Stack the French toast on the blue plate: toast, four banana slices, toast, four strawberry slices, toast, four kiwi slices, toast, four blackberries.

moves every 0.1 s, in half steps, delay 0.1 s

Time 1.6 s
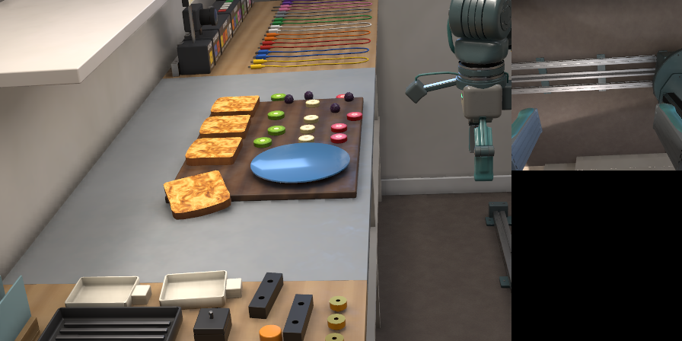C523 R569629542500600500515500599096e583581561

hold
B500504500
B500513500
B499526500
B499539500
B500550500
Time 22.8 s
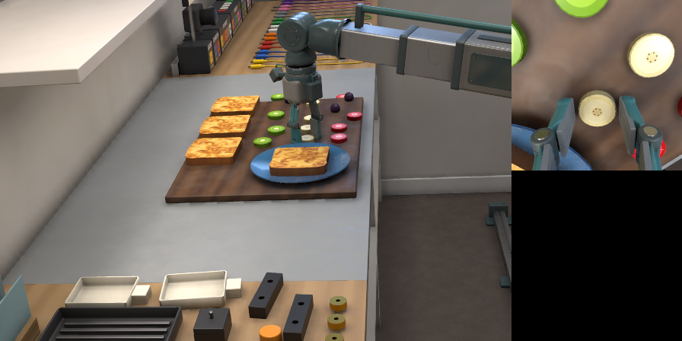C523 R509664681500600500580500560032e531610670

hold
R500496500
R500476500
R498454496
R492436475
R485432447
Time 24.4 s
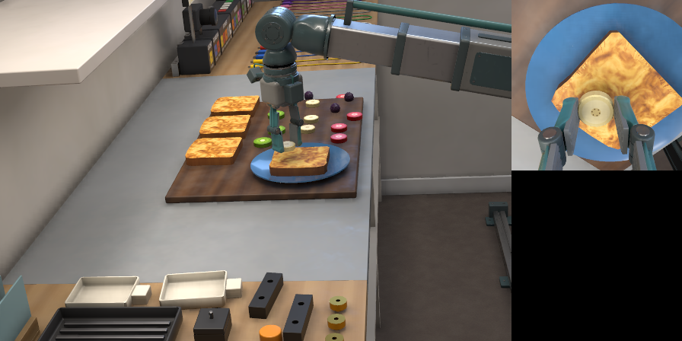C523 R498654643500600501580499560032e521602637

R499526494
hold
hold
hold
R498500501500500500513
hold
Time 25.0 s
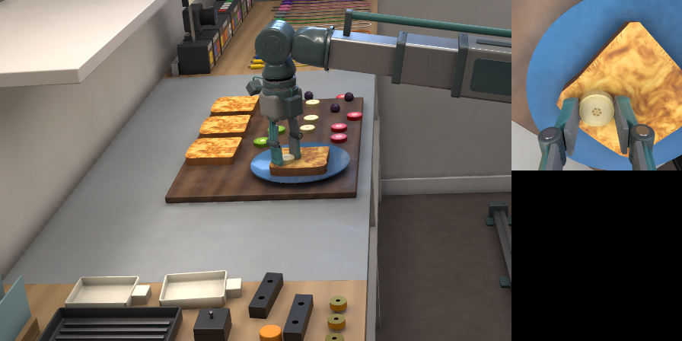C523 R497658641500600500580500560032e521605636

hold
hold
R501496502
R504478507
R505460520
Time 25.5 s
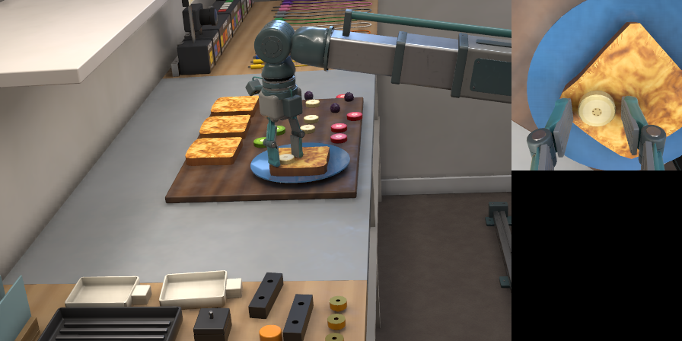C523 R497658641500600500580500560045e521604637

R513458552
R520470584
R523486609
R526496619
R528504623500502500500
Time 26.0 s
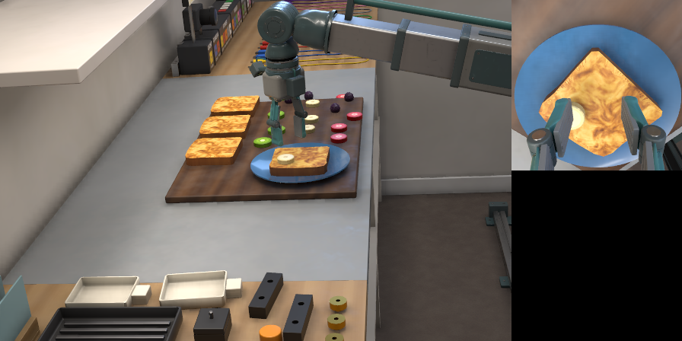C523 R501651659500600500580500560045e524599651

R530508622
R529514620
R527518616
R524522606
R522522597
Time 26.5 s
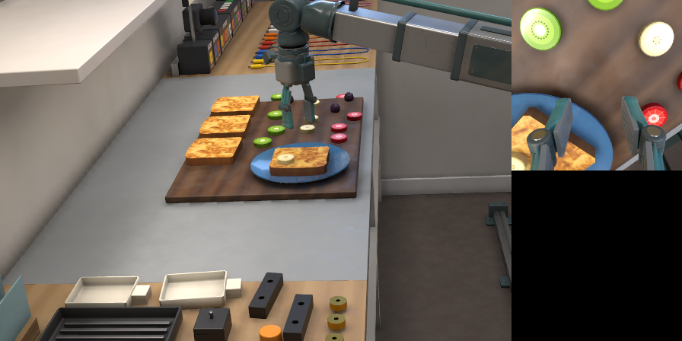C523 R507654685500600500580500560045e529602674

R518520580
R515518566
R510510542
hold
hold
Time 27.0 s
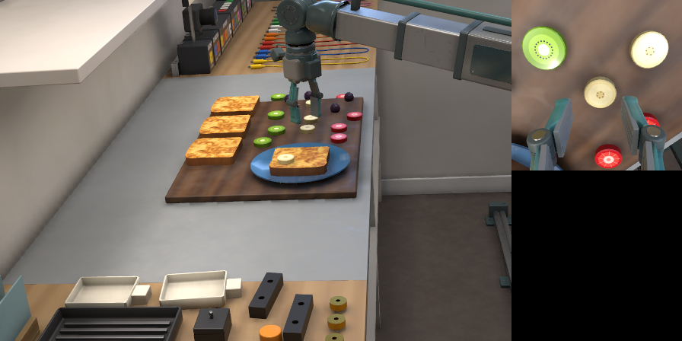C523 R510657697500600500580500560045e531604685

hold
R500516500
R499532498
R501540497
R501536497
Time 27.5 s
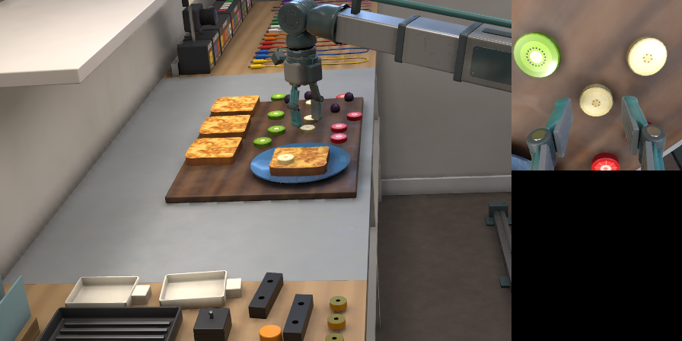C523 R510661697500600500580500560045e531608684

hold
R500510500
hold
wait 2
R500500500500502500486
hold
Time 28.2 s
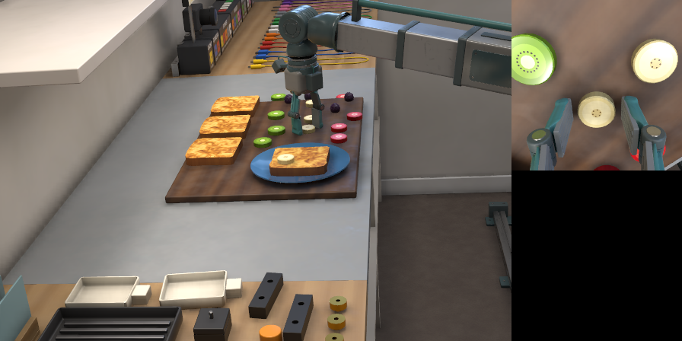C523 R510664697500600500580500560045e531610684

hold
hold
R499496498
R500476496
R500454487
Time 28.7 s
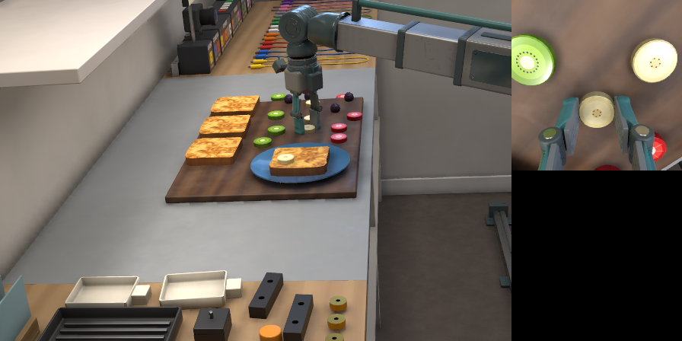C523 R510664697500600500581500559032e531609684

R499442458
R498444425
R497456396
R498468380
R498482376
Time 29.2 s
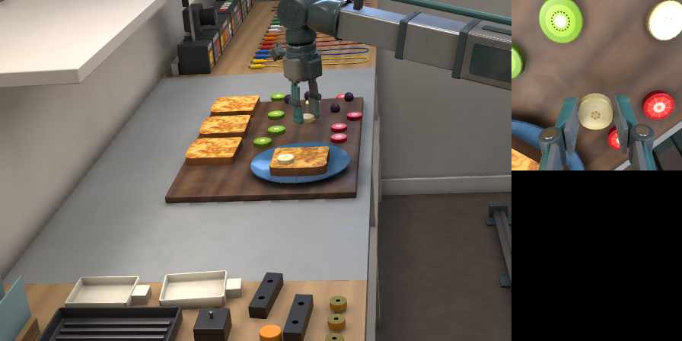C523 R510653684500600500581500559032e532600670

R497490374
R497494374
R497498374
R498500380
R498504389
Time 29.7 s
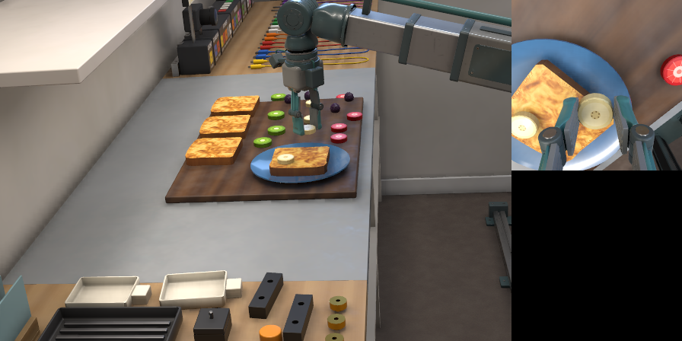C523 R509651654500600501581500559032e533600646

R498514407
R498524425
R499534453
R500536478
R499526494
